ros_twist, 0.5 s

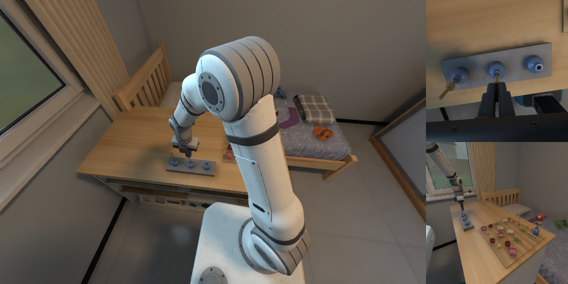R 367 353 140, 0 0 -100, -3 -100 0, 5. Base. Camera -3 163 757, 60 11 -79, 17 -98 0

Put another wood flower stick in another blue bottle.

twist: {linear: {x: 0.000, y: 0.000, z: -0.038}, angular: {x: 0.00, y: 0.00, z: 0.00}}
gripper: {position: 0.018}
cmd_vel: {linear: {x: 0.000, y: 0.000}, angular: {z: 0.000}}
